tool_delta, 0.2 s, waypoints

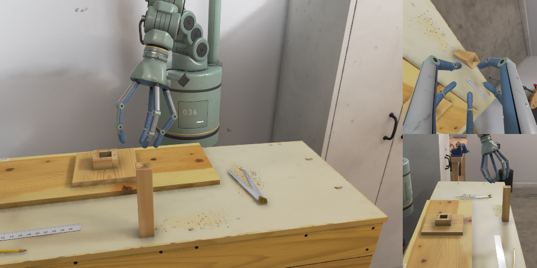R -143 355 760, -18 91 -36, -96 -25 -16, 74, tips 0 -43 191, 41 -13 192, 25 35 192, -25 35 191, -40 -13 192. Camera 600, 1 40 92, 100 -3 0

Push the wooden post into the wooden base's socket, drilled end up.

R532484514500503501499t500500500i500500500m500500500r501500500l500500500
